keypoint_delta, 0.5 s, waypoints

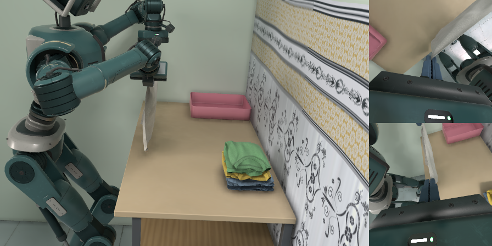R -92 354 1241, -1 62 79, 100 1 1, 2. L -99 344 1494, 4 100 -6, -78 -1 -62, 2. Base. Camera 646, 2 37 93, 100 -6 0

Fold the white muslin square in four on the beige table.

R514522500504501499495501499 L513522501505499502498499496 B500500500
